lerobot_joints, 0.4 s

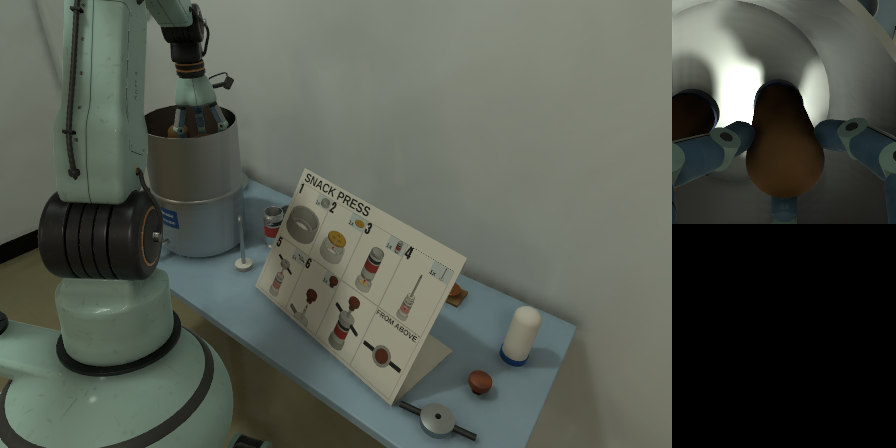R joints -15 15 99 -7 59 169, 444 108 286, -2 -7 -100, -87 -50 5, 45, tips 0 -29 148, 26 15 148, -27 16 148. Torso joints 245. Base. Camera -447 -391 727, 81 16 -56, 22 -97 4
{"j1.pos": -15.5, "j2.pos": 15.3, "j3.pos": 98.9, "j4.pos": -6.7, "j5.pos": 59.3, "j6.pos": 169.0, "grip.pos": 31, "thumb_x.pos": 0.0, "thumb_y.pos": -29.4, "thumb_z.pos": 147.5, "index_x.pos": 26.5, "index_y.pos": 15.1, "index_z.pos": 147.9, "middle_x.pos": -26.6, "middle_y.pos": 15.6, "middle_z.pos": 147.5, "t1.pos": 244.7, "forward.pos": 0.0, "left.pos": 0.0, "turn_left.pos": 0.0}

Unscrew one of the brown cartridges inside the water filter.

{"j1.pos": -15.6, "j2.pos": 15.2, "j3.pos": 99.3, "j4.pos": -7.0, "j5.pos": 58.9, "j6.pos": 164.6, "grip.pos": 19, "thumb_x.pos": 0.0, "thumb_y.pos": -2.4, "thumb_z.pos": 132.3, "index_x.pos": -8.7, "index_y.pos": -5.0, "index_z.pos": 123.7, "middle_x.pos": 7.5, "middle_y.pos": -4.5, "middle_z.pos": 124.3, "t1.pos": 244.7, "forward.pos": 0.1, "left.pos": 0.1, "turn_left.pos": 0.0}
